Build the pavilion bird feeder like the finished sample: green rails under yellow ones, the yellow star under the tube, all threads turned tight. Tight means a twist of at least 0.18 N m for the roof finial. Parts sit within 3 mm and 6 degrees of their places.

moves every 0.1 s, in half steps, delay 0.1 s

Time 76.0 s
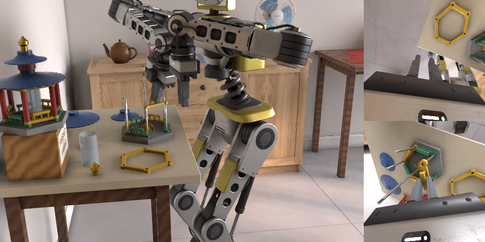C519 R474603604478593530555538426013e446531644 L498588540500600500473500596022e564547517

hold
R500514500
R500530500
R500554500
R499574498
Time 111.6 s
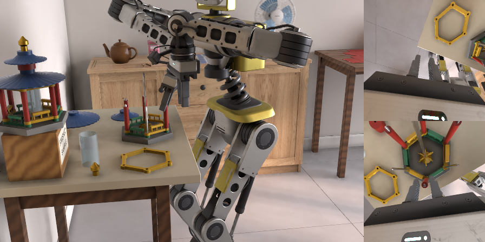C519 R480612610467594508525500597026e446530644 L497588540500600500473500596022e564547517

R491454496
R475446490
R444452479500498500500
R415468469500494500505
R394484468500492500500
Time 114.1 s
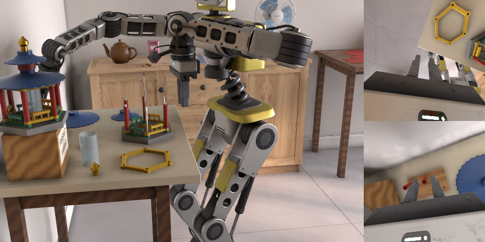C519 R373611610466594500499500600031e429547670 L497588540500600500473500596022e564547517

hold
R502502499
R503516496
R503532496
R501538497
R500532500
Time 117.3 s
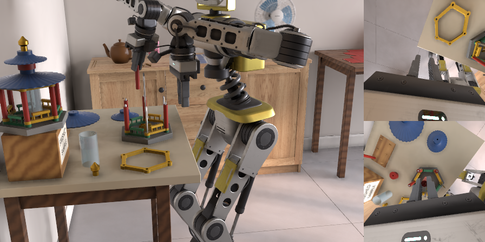C519 R460581627473594522565500576013e439514676 L497588540500600500473500596022e564547517

R596512516499512498500
R571526511
R538530505501502497500
R514526502
R504516500
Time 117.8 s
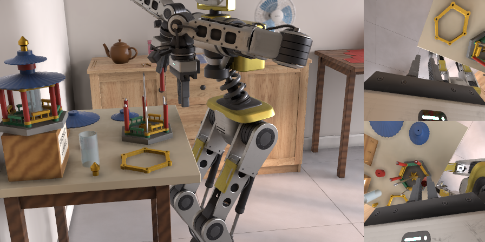C519 R478585630476594524570500572013e445509667 L498588540500600500473500596022e564547517

hold
hold
hold
R499502498
R499508498
R500512500499500503500
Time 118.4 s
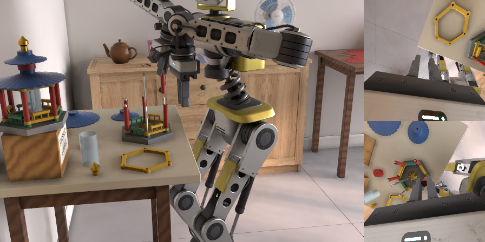C519 R478587630476594524570500571013e445510665 L498588540500600500473500596022e564547517

R500512500
R500510500
R500512500
R500512500
R500510500
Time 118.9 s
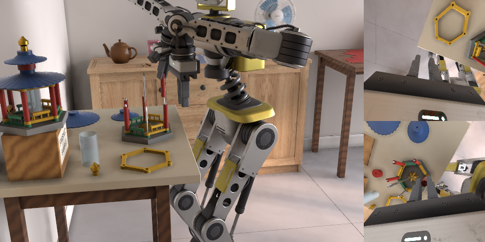C519 R478590630475594524570501571013e445511664 L498588540500600500473500596022e564547517

hold
hold
hold
R500512500
R500526500
R500550500
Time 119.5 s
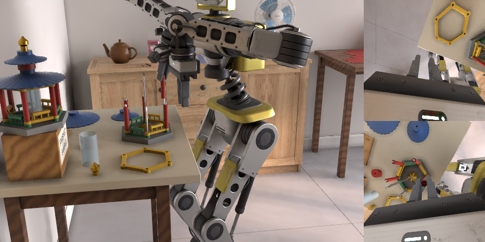C519 R478592630475594524570501571013e444512663 L498588540500600500473500596022e564547517

R500568500
R500572500
R500564500
R500546500e501518479
R500528500
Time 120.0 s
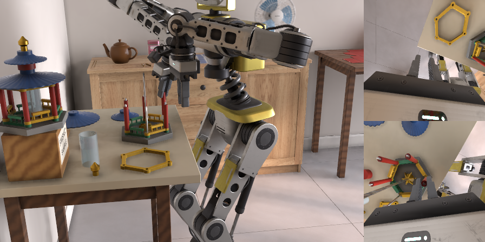C519 R478608630475594524570501571013e443520655 L498588540500600500473500596022e564547517

R500514500
R500508500500500500513
hold
hold
hold
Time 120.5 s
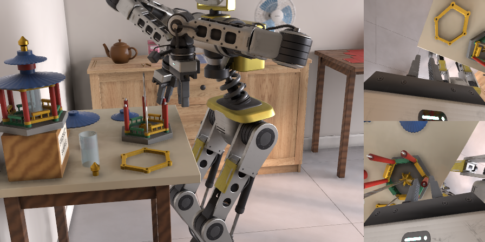C519 R479612630475594524570501572026e444522653 L497588540500600500473500596022e564547517

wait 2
R500484500
R496468500
R487448505500498500500
R470438511500494500500
R437442517500486500500 L500500500
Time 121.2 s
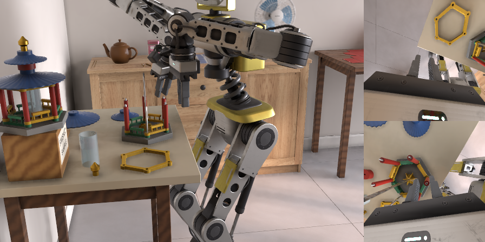C519 R476604630475594523569501572026e443518657 L498588540500600500473500596022e564547517

R404452518500478500506
R385468511502470499500
R378480503502466499500e478510590
R377490493501462502500
R379494483499460503500
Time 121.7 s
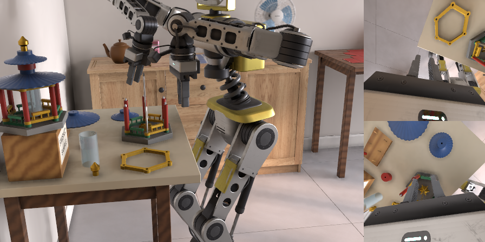C519 R449594633471594516549500587032e436517683 L497588540500600500473500596022e564547517

R381500473501460502500
R381502464501460502500
R383506456500458500500e490524503
R387510450500458500500
R390512442499460503500
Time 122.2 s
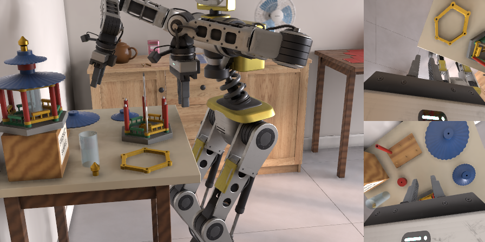C519 R417594625467594505514500599032e432524692 L498588540500600500473500596022e564547517

R391516436499462503500
R398520431500466500500
R402524426500468500500
R409530423499472503500
R417536425499476503500
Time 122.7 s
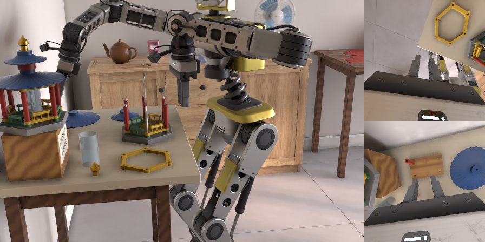C519 R389599608467594495482499598032e429534680 L498588540500600500473500596022e564547517

R434542432498486501500
R450544442498494501500
R471540461
R489532479
R499518489
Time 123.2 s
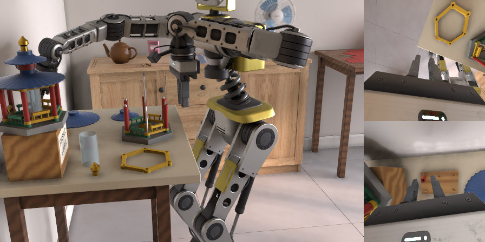C519 R374610595468594492473499596032e433548659 L497588540500600500473500596022e564547517

hold
hold
hold
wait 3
R502502499
hold
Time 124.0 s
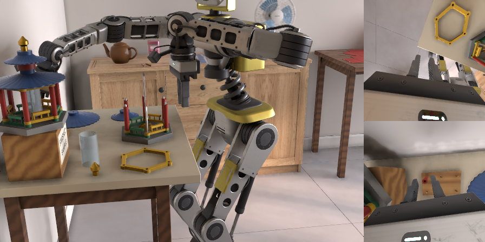C519 R375611594467594491473500596032e433550658 L498588540500600500473500596022e564547517

hold
hold
R500518500
R500534500498500501500
R500538500
R498532501
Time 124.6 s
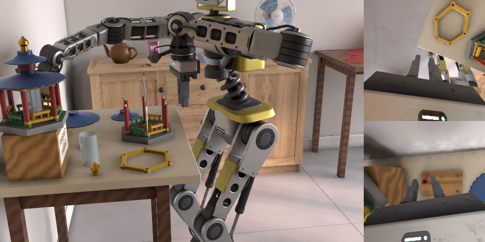C519 R375615594467594491473500596032e433552658 L498588540500600500473500596022e564547517

R500520500
R500508500500500500468
hold
hold
hold
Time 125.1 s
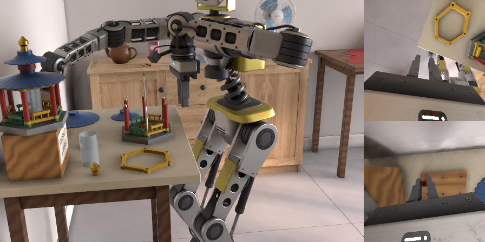C519 R375620594467594490473500596014e433554657 L498588540500600500473500596022e564547517

R500498500
R500488500
R502472499
R509454500
R521442501
R553446502
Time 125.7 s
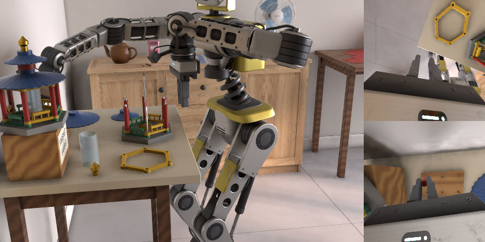C519 R376614594467594490473500596013e433551659 L497588540500600500473500596022e564547517

R587458503e490438543
R606470505
R615478506
R617482505
R616480504
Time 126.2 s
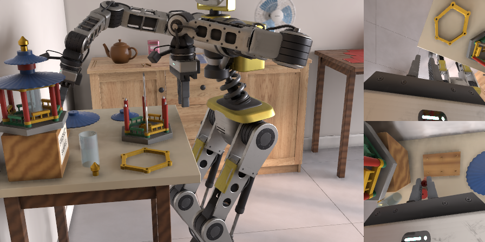C519 R398603595466594490473500596013e431536669 L498588540500600500473500596022e564547517

R615474505
R615472505
R615468505
R612462504
R609458503e526456480
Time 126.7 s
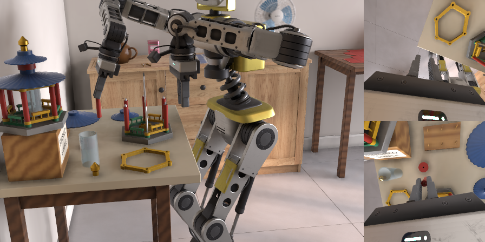C519 R429596596466594490473501596013e434526670 L498588540500600500473500596022e564547517

R607456504e530454476
R603454504502500499500e532458475
R594458504
R576478504
R555500503
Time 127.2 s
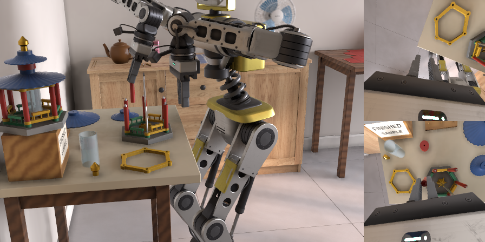C519 R457584597467594491473500596013e442515664 L498588540500600500473500596022e564547517

R531516500
R511520499
R502514499
hold
hold
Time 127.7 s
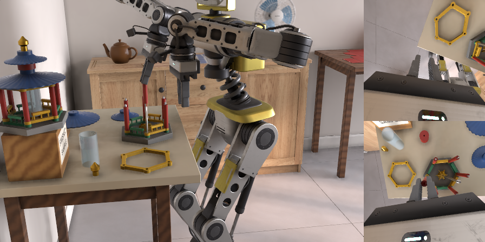C519 R465586598467594491474500596013e444515660 L497588540500600500473500596022e564547517

hold
R498504501
R497508499
R497510499
R500510500
R500512500
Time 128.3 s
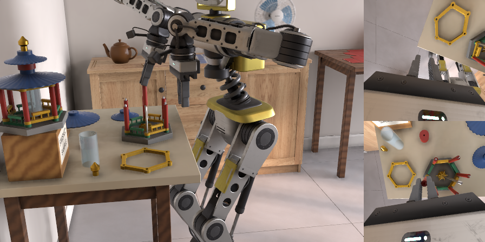C519 R465588598467594491474500596013e444515660 L498588540500600500473500596022e564547517

R500512500
R500512500
R500510500
R500506500
hold
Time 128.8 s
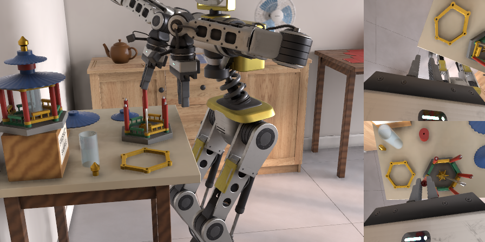C519 R465591598467594491473500596013e443517659 L498588540500600500473500596022e564547517

hold
R500510500
R500526500
R500550500
R500570500
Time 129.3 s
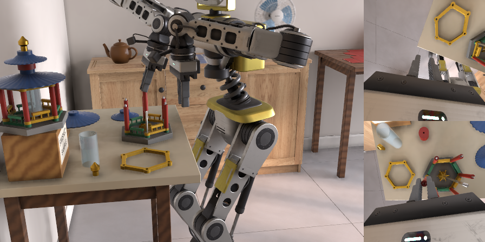C519 R465594598467594491473500596013e443518658 L498588540500600500473500596022e564547517

R500572500e497530477
R500564500e500526478
R498548501
R497530499
R497514499
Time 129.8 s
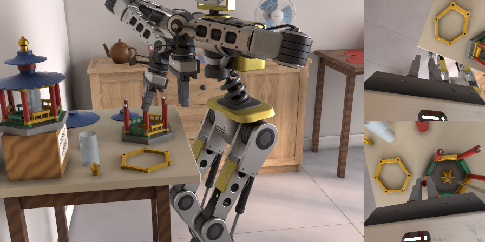C519 R465610598467594491473500596013e442525652 L498588540500600500473500596022e564547517

R497506499500500500513
hold
hold
hold
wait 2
R500486500
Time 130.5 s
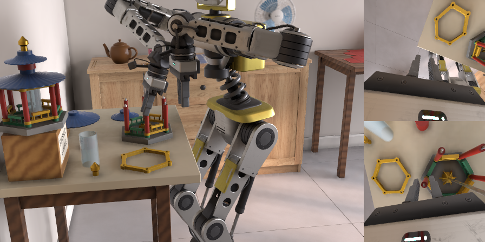C519 R464613598467594491473500596026e442527652 L498588540500600500473500596022e564547517

R500472500
R495460494
R485462483499498503500
R463484463497494508500
R444510443497490513540
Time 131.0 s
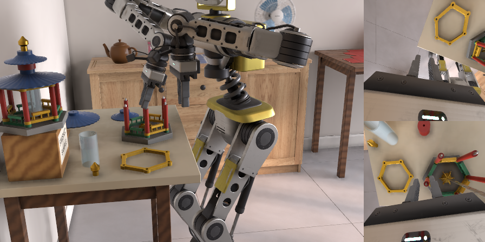C519 R463605596466594490473500596026e442523654 L498588540500600500473500596022e564547517

R429524426496486518540
R420524417493482522540
R416512415489480523512
R415500413489480522500
R418488414489482522500
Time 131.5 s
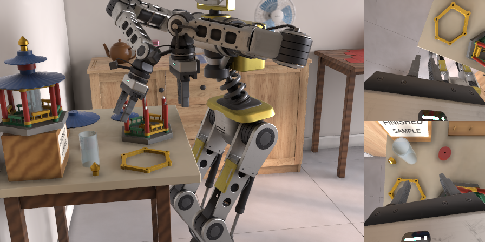C519 R444609577453586480460499592074e444530647 L498588540500600500473500596022e564547517

R423484418489484519500
R435488430491488513500
R448498446495494507500
R470510468497496504500
R489518488
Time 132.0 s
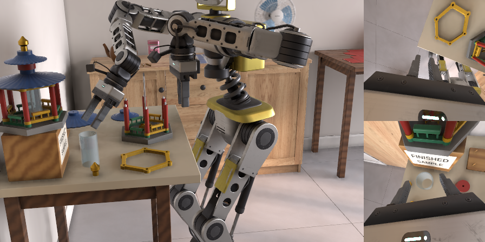C519 R425607557445577468450500586074e447537641 L497588540500600500473500596022e564547517

R499514498498500501500
hold
hold
R500512500
R498526501
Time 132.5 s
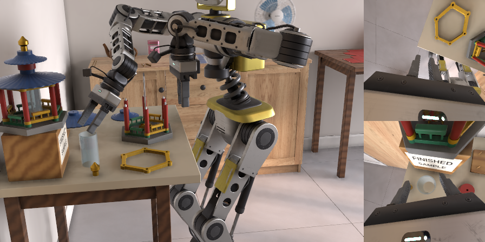C519 R424609555445577467449500586074e447539639 L498588540500600500473500596022e564547517

R500540500e494534501
R500544500e490548503
R500538500
R498524501
R500512500
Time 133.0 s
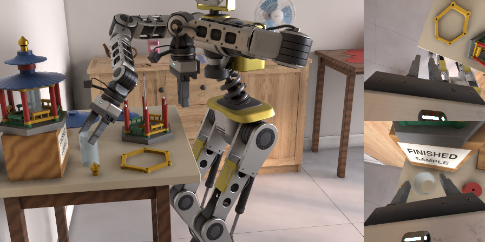C519 R423619555445577467449500586074e446548639 L497588540500600500473500596022e564547517

R500506500500500500475
R500504500
hold
R501502502500500500493
R501500502
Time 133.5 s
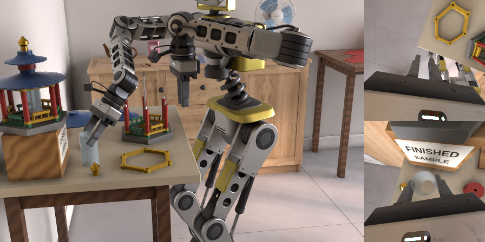C519 R423620555444576467449500586053e446549639 L498588540500600500473500596022e564547517

R501488502
R501468502500500500504
R506438512500502500500
R515416526500506500500
R528404542500512500500
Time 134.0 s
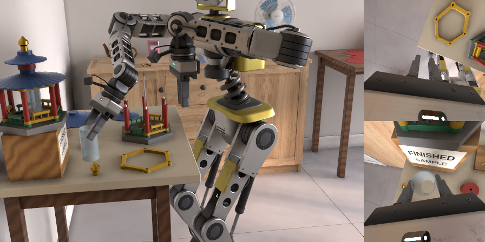C519 R424614557444576468450500586053e445544641 L497588540500600500473500596022e564547517

R535404556500516500500
R542410569502520499500
R545416576502522499500
R548422581500524500500
R549424583500526500500
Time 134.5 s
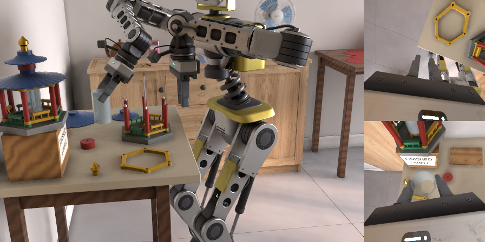C519 R434589572440577476463500593053e444525650 L497588540500600500473500596022e564547517

R550428585502526499500
R552430586502526499500
R554432589500524500500
R554434589500524500500
R553440587503522501500e525450541
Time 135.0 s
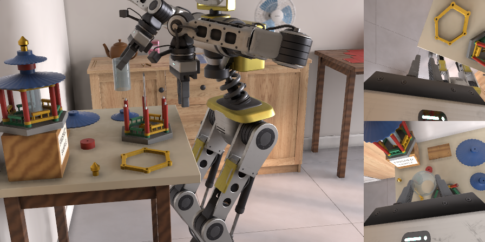C519 R448569595437577490485501599053e447510661 L498588540500600500473500596022e564547517

R553448583503518501500e541438544
R546466573502514499500e535448543
R536488558
R521508532
R509518513500502500500
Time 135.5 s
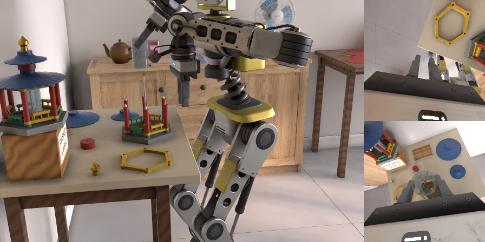C519 R460558616436577499498500600053e454498672 L498588540500600500473500596022e564547517

R504514503
R500506500
hold
hold
R499506498
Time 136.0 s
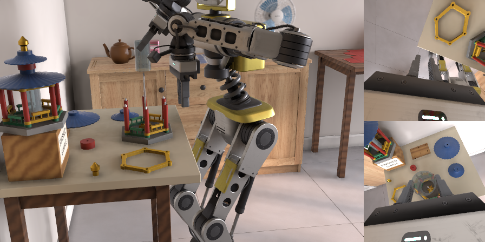C519 R461561617436577499499500600053e454498672 L498588540500600500473500596022e564547517

R501512497
R502518499
R500522500
R500538500
R500558500
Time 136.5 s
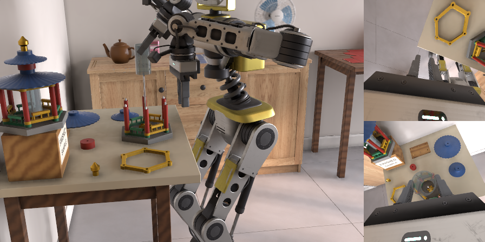C519 R461565617436577499499500600053e453499670 L498588540500600500473500596022e564547517

R500580500
R500598500e495532451
R500608500e498538443
R500606500
R501600502
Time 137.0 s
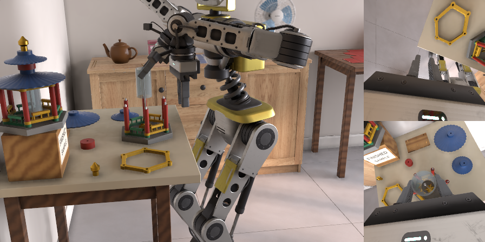C519 R461587617435576500499500600053e452507658 L498588540500600500473500596022e564547517

R503592501
R502572499
R500548500
R500530500
R500520500
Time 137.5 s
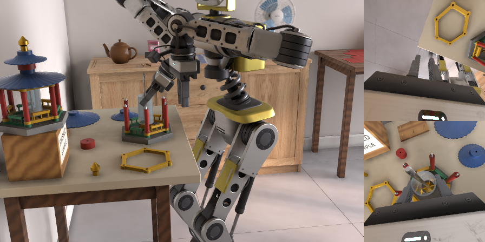C519 R461609617436576499499500600053e451519646 L497588540500600500473500596022e564547517

R500510500
R500506500500500500513
hold
hold
hold
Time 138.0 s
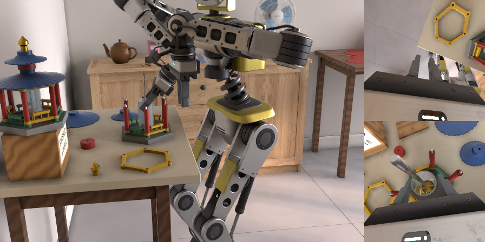C519 R461612617436576499499500600066e451521644 L498588540500600500473500596022e564547517

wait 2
R509486500
R518472500
R530454501
R535442498
R528446481
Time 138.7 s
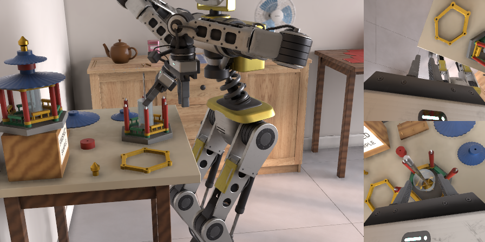C519 R465607617436577499499500600066e453518645 L497588540500600500473500596022e564547517

R517460458499498498500
R498482425500492491500
R482500399501486484500
R472514388503478476500
R468524388502472470500
